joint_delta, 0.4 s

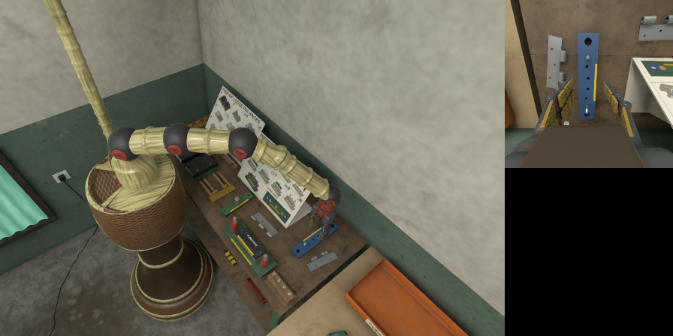R joints 33 74 0 54 0 52 131, 699 -434 923, -2 0 -100, -28 96 1, 65. Torso joints 415. Base. Camera 113 -937 2173, 29 58 -76, 91 -41 3

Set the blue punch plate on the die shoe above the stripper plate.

R492545490447502509547500 B500500500
